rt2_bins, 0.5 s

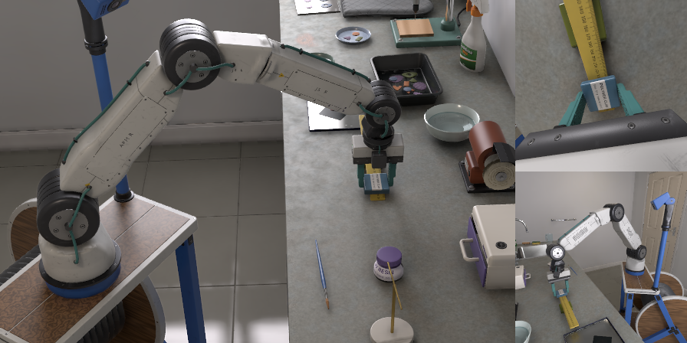R 709 473 24, -6 10 -99, 84 54 0, 57. Camera 1409 -983 1209, -47 66 -58, 84 55 -5

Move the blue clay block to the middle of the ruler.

0 128 128 131 128 128 128 80
